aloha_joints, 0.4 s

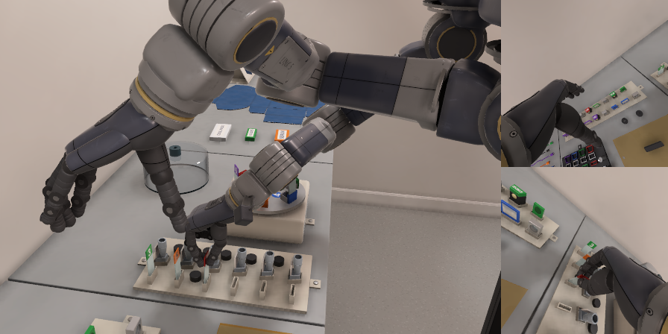R joints 5 47 -78 82 7 -82 76, 503 49 78, 5 0 -100, 100 -5 5, 0, tips 15 39 124, 23 53 125, 6 53 125, -10 40 65, -21 39 59. L joints -22 91 67 101 -58 -102 -69, 497 344 359, 0 0 -100, -100 0 0, 96, tips 15 12 123, 21 -106 124, 4 -106 125, -13 -107 122, -28 -104 102. Torso joints 697. Base. Camera 302 710 612, 16 -88 -44, -98 -18 1
[-0.380, 1.583, 1.166, 1.756, -1.011, -1.783, -1.196, 1.00, 0.015, 0.012, 0.123, 0.021, -0.106, 0.124, 0.004, -0.106, 0.125, -0.013, -0.107, 0.122, -0.028, -0.104, 0.102, 0.082, 0.817, -1.360, 1.433, 0.122, -1.439, 1.318, 0.00, 0.015, 0.039, 0.124, 0.023, 0.053, 0.125, 0.006, 0.053, 0.125, -0.010, 0.040, 0.065, -0.021, 0.039, 0.059, 0.697, 0.000, 0.000, 0.000]

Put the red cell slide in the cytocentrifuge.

[-0.381, 1.583, 1.166, 1.758, -1.011, -1.783, -1.196, 1.00, 0.015, 0.012, 0.123, 0.021, -0.106, 0.124, 0.004, -0.106, 0.125, -0.013, -0.107, 0.122, -0.028, -0.104, 0.102, 0.176, 0.813, -1.351, 1.644, 0.122, -1.630, 1.318, 0.00, 0.016, 0.052, 0.120, 0.022, 0.047, 0.123, 0.006, 0.047, 0.122, -0.010, 0.040, 0.061, -0.020, 0.040, 0.055, 0.698, 0.000, 0.000, 0.000]
